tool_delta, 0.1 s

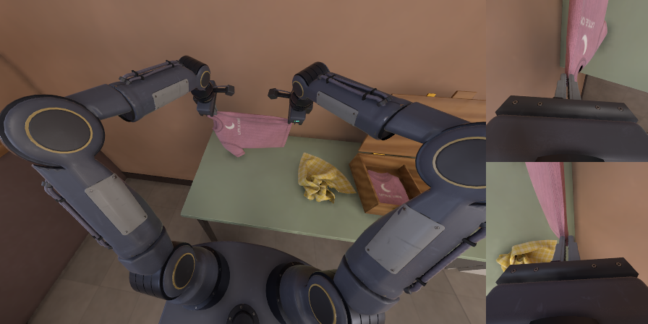R 186 388 522, 7 87 50, 13 -50 86, 5. L -116 388 567, 7 86 50, -13 50 -85, 3. Base. Camera 651, 0 79 62, 100 0 0

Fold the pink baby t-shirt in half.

R501468505500500500502 L499532504500500500497 B500500500
